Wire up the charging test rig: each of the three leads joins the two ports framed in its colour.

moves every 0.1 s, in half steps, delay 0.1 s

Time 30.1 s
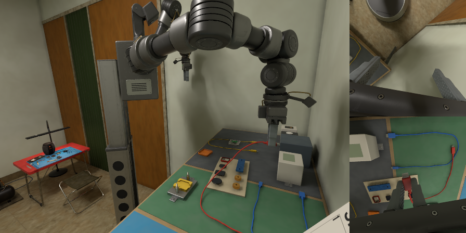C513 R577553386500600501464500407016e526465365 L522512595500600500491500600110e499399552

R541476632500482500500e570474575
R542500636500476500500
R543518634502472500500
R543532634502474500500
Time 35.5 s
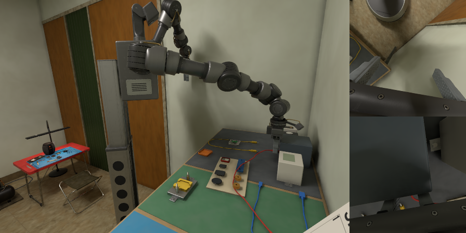C513 R620595446500600501447501415031e558503443 L522512595500600500491500600110e499399553

R480456505500490500500e517444451
R462444511500482500494e516426413
R445450498499476498500e505442380
R430470474497476495500e490476359
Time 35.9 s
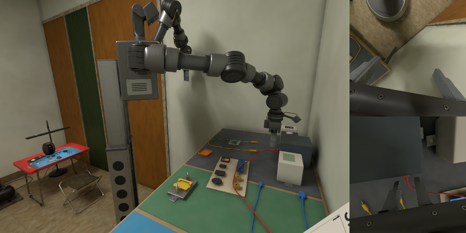C513 R613586448501600500456501410025e560491428 L522512595500600500491500600110e499399553

R420488451496476493500e473500351
R417496428498476493500e459502352
R418498407499478496500e449496359
R422500394499486498500
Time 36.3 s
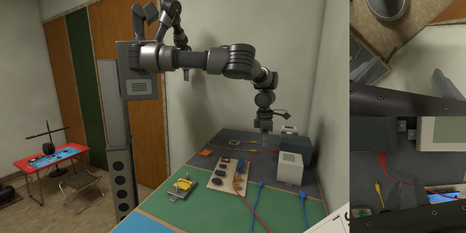C513 R598584434506600499472500404025e552491398 L522512595500600500491500600110e499399553

R427500387500496500500
R435500383500506500500
R441500380500514500500
R446500377500520500500
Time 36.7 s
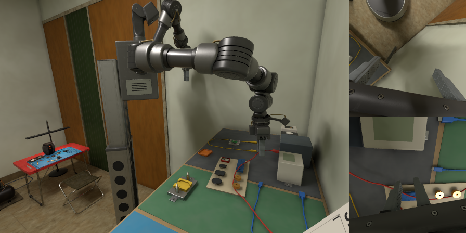C513 R586584414508600498471500404025e542490380 L522512595500600500491500600110e499399553

R448500378500524502500
R453498377500530502500
R455498375500532500500
R459498374500536500500
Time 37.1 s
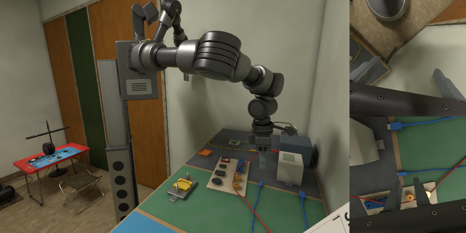C513 R574583386507600497452500412025e522489360 L522512595500600500491500600110e499399553

R458498372500538500500
R462498373500540500500
R464498373500540500500
R465504378500540500500
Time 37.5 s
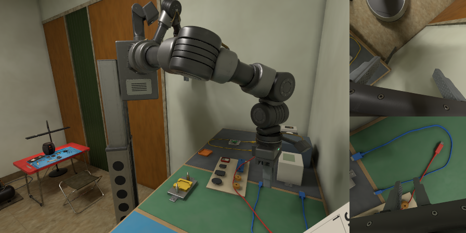C513 R567583363506600496432501427025e511489353 L522512595500600500491500600110e499399553

R465514384500542502500
R473536411500558502500e492506498
R483556444500576500500
R494558476498568500500
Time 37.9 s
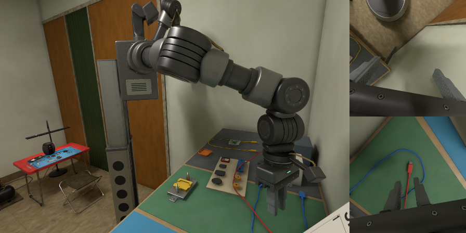C513 R561590341503600494407501463025e506490351 L522512595500600500491500600110e499399553

R500548494498544500500e510538511
R502526500498522500500e500532506
R498510501500508500500e498516501
hold
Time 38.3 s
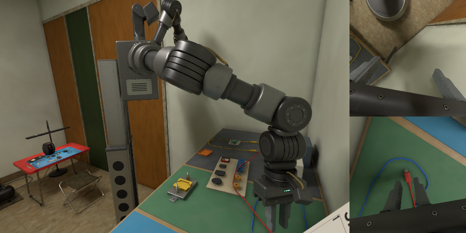C513 R561596340501600493401500483025e508496352 L522512595500600500491500600110e499399553

hold
hold
R502512500
R502524500
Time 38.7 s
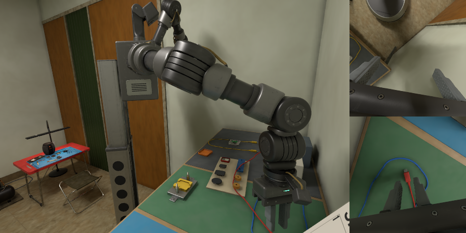C513 R560596340502600493401500483025e507496352 L522512595500600500491500600110e499399552

R500538502
R501542502
R501536502
R500522500
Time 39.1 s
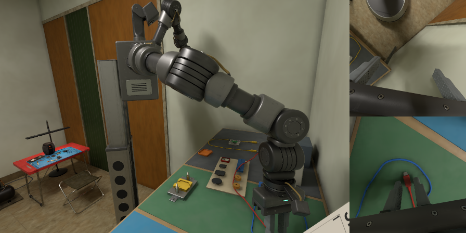C513 R561605340501600494401500483025e510501354 L522512595500600500491500600110e499399552

R500510500
hold
hold
hold
R500500500500500500475
